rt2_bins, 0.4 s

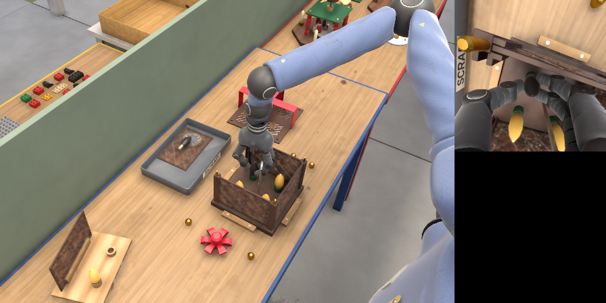R 686 -337 75, -1 0 -100, -93 -37 1, 17, tips 0 -20 175, 15 19 178, -15 19 177. Base. Camera 172 504 1161, 41 -56 -72, -79 -61 2

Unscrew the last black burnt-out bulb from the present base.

0 128 128 128 128 128 144 252 128 124 130 128 130 129 128 130 129 128 128 128
